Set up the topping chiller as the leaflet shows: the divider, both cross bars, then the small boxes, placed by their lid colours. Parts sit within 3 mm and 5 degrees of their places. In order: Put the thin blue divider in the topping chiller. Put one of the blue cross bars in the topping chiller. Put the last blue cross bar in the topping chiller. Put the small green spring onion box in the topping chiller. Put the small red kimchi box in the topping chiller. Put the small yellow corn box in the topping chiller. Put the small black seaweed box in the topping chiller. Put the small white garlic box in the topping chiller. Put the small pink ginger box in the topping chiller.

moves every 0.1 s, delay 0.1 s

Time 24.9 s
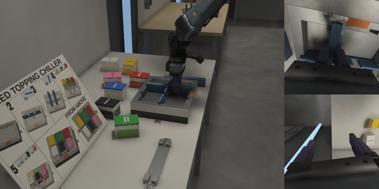C528 R509577664500600500486500401094e598535673 L535637517500600500470500405021e583511492

hold
hold
hold
L500498500
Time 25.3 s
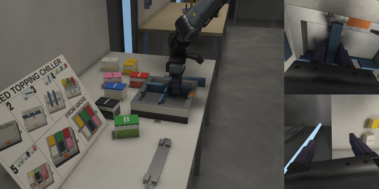C528 R508577665500600500486500401094e598536673 L535637518500600500470500405035e583511492

L500488500
L501477501500500500510
L506469508500499500500e508480488
L512468519
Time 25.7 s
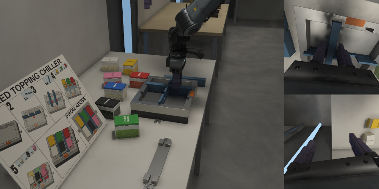C528 R508577664500600500486500401094e598536673 L536628519500600500470500404035e585505489

L519479532500498500500
L525491541500497500500
L527498547500496500500
L528501546500497500500
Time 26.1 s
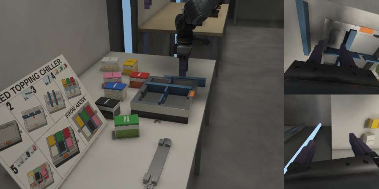C528 R509577665500600500486500401094e598536673 L547623535500600500474500403045e593503492

L526506544500497500500
L523510538500497500500
L516513527
L509514515
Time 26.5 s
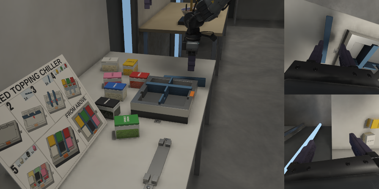C528 R509577665500600500486500401094e598536673 L557627552500600500478500402045e596508501

L503510506
hold
hold
hold
L500510500500499500500
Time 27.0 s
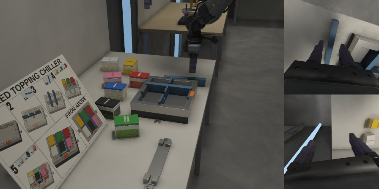C528 R508577664500600500486500401094e598536673 L557629553500600500478500402045e596510503

L500522500
L500528501
L500529500500500500460
L500523500500500500460
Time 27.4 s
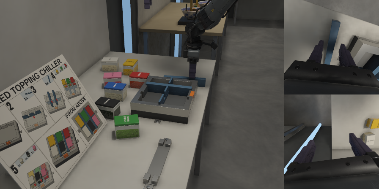C528 R508577665500600500486500401094e598536673 L557639553500600500479500402045e594516508

L500515500500500500460
L501508500
L500502500500500500471
hold
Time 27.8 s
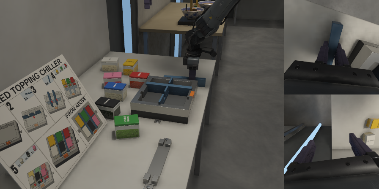C528 R508577664500600500486500401094e598536673 L557645553500600500479500402021e593519510

hold
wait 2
L500489500
L500477498
L497465493500501500500
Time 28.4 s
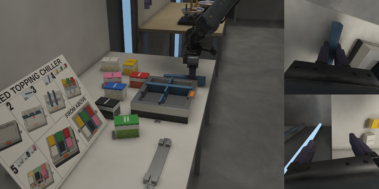C528 R508577665500600500486500401094e598536673 L557640553500600500479500402021e594516508

L493458486e504474472
L487462475500501500500
L482471465
L479483458500502500500
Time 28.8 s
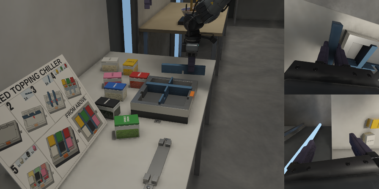C528 R509577665500600500486500401094e598536673 L552624543500600500477500403021e595504496

L478492455
L477497454500502500500
L477499454500502500500
L477501453500502500500e481493481
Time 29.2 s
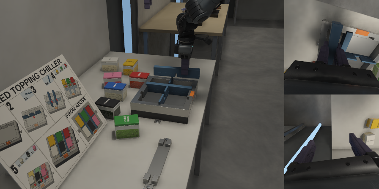C528 R509577665500600500486500401094e598536673 L542622523500600500474500403021e590500487

L477501454500502500500
L478502456500502501500
L480503461500502501500
L485505470
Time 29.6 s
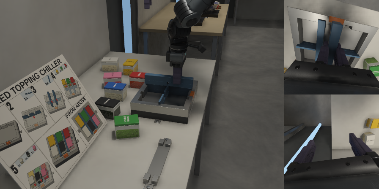C528 R509577664500600500486500401094e598536673 L532623504500600500471500404021e582498481

L490506480
L495505490
hold
hold
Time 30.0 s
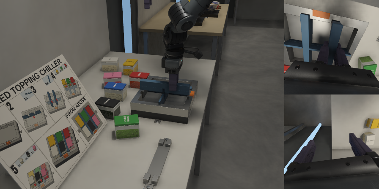C528 R508577665500600500486500401094e598536673 L530625498500600500471500404021e579499481

hold
L500506501
L500511501
L500511501
L500509500500501500500
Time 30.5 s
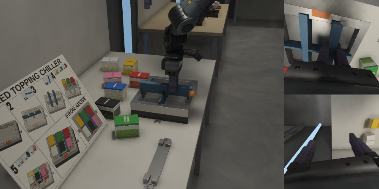C528 R508577665500600500486500401094e598536673 L530627498500600500471500404021e579501482

L500509499
L500511500
L500513500
L500513500
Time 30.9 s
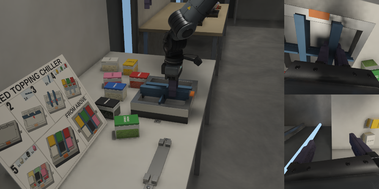C528 R508577664500600500486500401094e598536673 L530633498500600500470500405021e577505484

L500511500
L500508500
hold
hold
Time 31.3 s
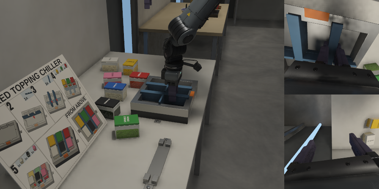C528 R508577664500600500486500401094e598536673 L530637498500600500470500405021e577508486

L500501501500500500514
hold
hold
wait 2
L500501500
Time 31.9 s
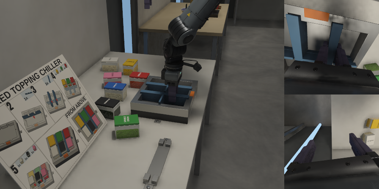C528 R508577664500600500486500401094e598536673 L530637498500600500470500405030e576508486

L500498499
L500490500
L499480499500499500540
L494472494500498500540
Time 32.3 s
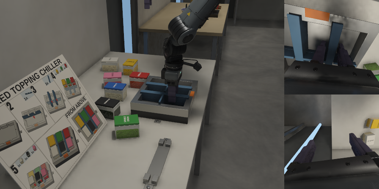C528 R508577665500600500486500401094e598536673 L530636499500600500470500405035e577507485

L487470487500497500530
L477480478500494500500
L469491471500491500500
L464497467500490500500
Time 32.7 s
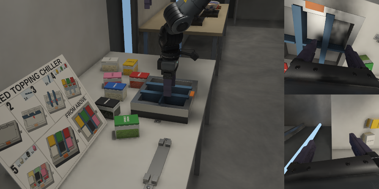C528 R509577664500600500486500401094e598536673 L524625493500600500475500403079e576500480

L464498466500490500500
L464499467500491500500
L464500467500491500500
L464501467500490500500
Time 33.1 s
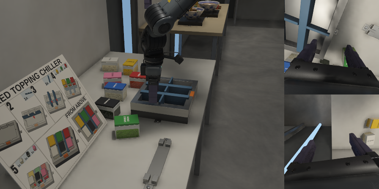C528 R509577664500600500486500401094e598536673 L506624477500600500492500400079e562506480

L466501468500490500500
L468502470500491500500
L470504472500492500500
L477506479500494500500
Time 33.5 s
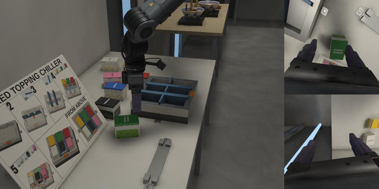C528 R508577664500600500486500401094e598536673 L491624463500600500506500400079e546511482

L486506487499496499500
L494504494
hold
L500500500500500501500
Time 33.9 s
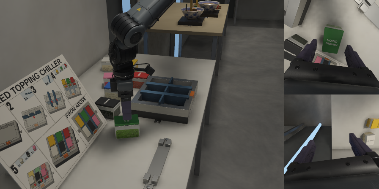C528 R508577665500600500486500401094e598536673 L485626458500600500511500401079e540513484

hold
L500500500500500500500
hold
L500503500
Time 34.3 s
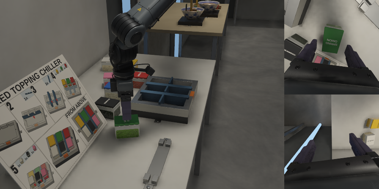C528 R508577665500600500486500401094e598536673 L485626458500600500512500401079e540513483

L500514500
L500525500500500500460
L500526500500500500460
L500520500500500500460
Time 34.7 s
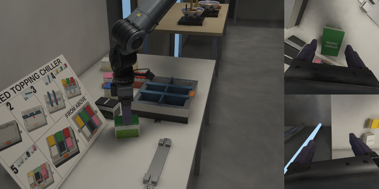C528 R508577665500600500486500401094e598536673 L485634458500600500511500401079e533517488

L500511499
hold
L500500500500500500460
L500500500500500500490
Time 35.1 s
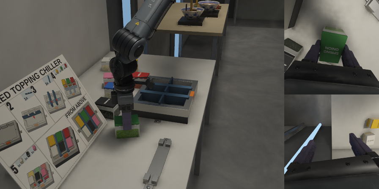C528 R508577664500600500486500401094e598536673 L485638458500600500511500401056e530518490

L500500500500500500490
L500500500499500500490
hold
L500500500500500500500
hold
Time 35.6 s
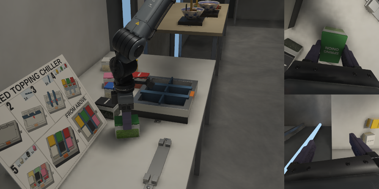C528 R509577665500600500486500401094e598536673 L485638458500600500511500401056e531518490

hold
L500488500
L500475501
L503462504500501500500
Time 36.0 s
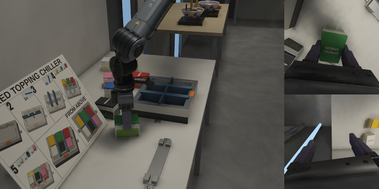C528 R508577665500600500486500401094e598536673 L485634458500600500511500401056e536516487

L506456513501503500500
L512458524501505500500
L516465534501507500500
L520476542500509500500
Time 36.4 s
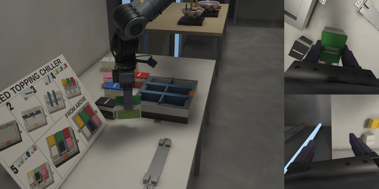C528 R508577664500600500486500401094e598536673 L489616466500600500506500400056e553506478

L521484545500510500500
L523492548501510500500
L523497548501510500500
L523500548500510499500
